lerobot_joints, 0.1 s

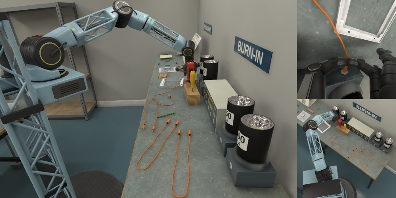R joints -12 73 -46 73 -98 -50 74, 951 -128 39, 34 15 -93, 62 71 34, 0, tips 0 -10 158, 30 95 176, 0 11 160, -30 95 176. Torso joints 574. Base. Camera -148 -926 547, 58 69 -43, 74 -67 -8
{"j1.pos": -12.4, "j2.pos": 73.0, "j3.pos": -45.7, "j4.pos": 73.1, "j5.pos": -98.2, "j6.pos": -50.3, "j7.pos": 73.8, "grip.pos": 0, "thumb_x.pos": 0.0, "thumb_y.pos": -9.8, "thumb_z.pos": 158.3, "index_x.pos": 30.3, "index_y.pos": 94.5, "index_z.pos": 175.8, "middle_x.pos": 0.0, "middle_y.pos": 11.1, "middle_z.pos": 160.4, "ring_x.pos": -30.3, "ring_y.pos": 94.9, "ring_z.pos": 176.4, "t1.pos": 573.7, "forward.pos": 0.0, "left.pos": 0.0, "turn_left.pos": 0.0}

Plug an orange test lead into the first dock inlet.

{"j1.pos": -11.9, "j2.pos": 73.5, "j3.pos": -45.9, "j4.pos": 71.9, "j5.pos": -98.5, "j6.pos": -50.6, "j7.pos": 74.4, "grip.pos": 0, "thumb_x.pos": 0.0, "thumb_y.pos": -3.8, "thumb_z.pos": 154.3, "index_x.pos": 30.3, "index_y.pos": 95.5, "index_z.pos": 175.5, "middle_x.pos": 0.0, "middle_y.pos": 0.3, "middle_z.pos": 154.6, "ring_x.pos": -30.3, "ring_y.pos": 94.7, "ring_z.pos": 176.6, "t1.pos": 573.7, "forward.pos": 0.0, "left.pos": 0.0, "turn_left.pos": 0.0}
